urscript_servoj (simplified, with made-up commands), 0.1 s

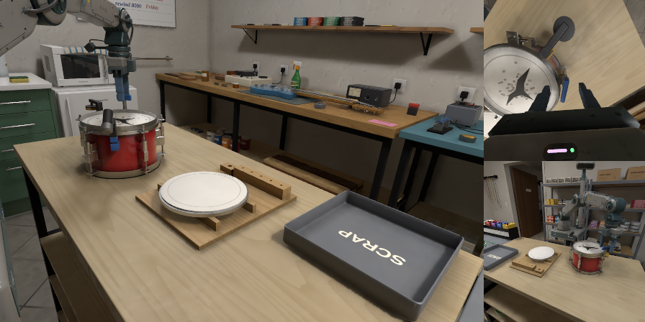R joints -47 59 0 41 -1 80 81, 532 511 193, 1 -1 -100, 54 84 0, 56. Torso joints 571. Base. Camera 198 -491 381, 60 70 -37, 77 -63 6
servoj([-0.8259, 1.0235, 0.0084, 0.7141, -0.0182, 1.4017, 1.4081])
rq_move(124)
set_torso([0.571])
set_base([0.000, 0.000, 0.0000])

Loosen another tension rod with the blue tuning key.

servoj([-0.8256, 1.0190, 0.0083, 0.7232, -0.0188, 1.3960, 1.4079])
set_base([0.000, 0.000, 0.0001])
